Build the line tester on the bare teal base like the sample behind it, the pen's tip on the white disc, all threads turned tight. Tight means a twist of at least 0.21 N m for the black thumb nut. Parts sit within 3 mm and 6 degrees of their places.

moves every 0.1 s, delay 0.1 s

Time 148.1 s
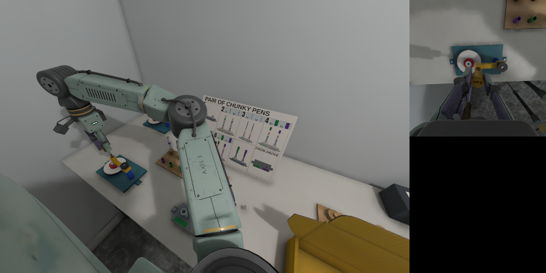C540 R403593348500600500584500446023e489549327

hold
R500502501500500500540
R500502500500500500540
R500501500500500500540
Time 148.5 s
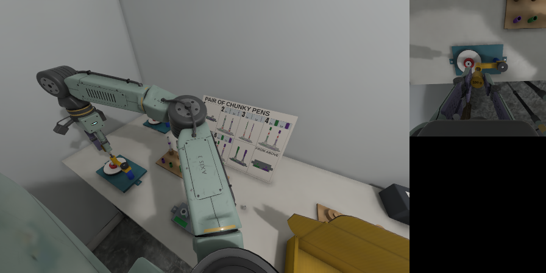C540 R403593348500600501584500446027e489549327

hold
hold
hold
hold
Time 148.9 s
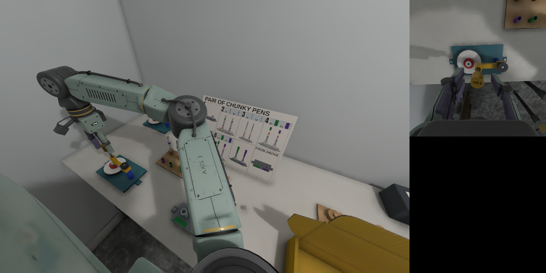C540 R403593348500600501584500446060e489549327

hold
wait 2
R500495500
R500489500499500501500
R500483499
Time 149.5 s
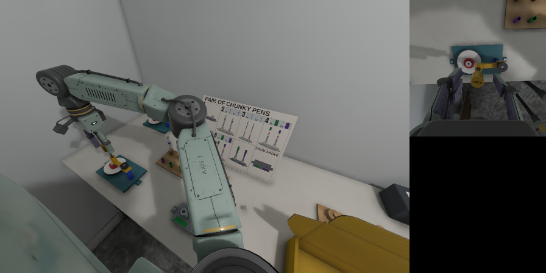C540 R403592348500600500584500446065e489549327

R503480498500500500504
R508476492e506485495
R515473486500500500524e514482496
R522470480e522482496
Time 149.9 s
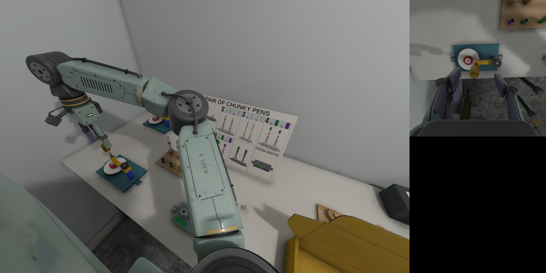C540 R405583346500600500584500446071e490545326

R527469476500500500540e526482496
R526472475500500499538e524484495
R523475477e521486495
R516483483e516490495
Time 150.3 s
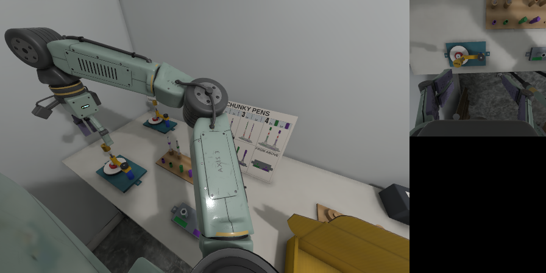C540 R415571336500600501584501446103e500538324

R510490490
R504496495
hold
R500500500
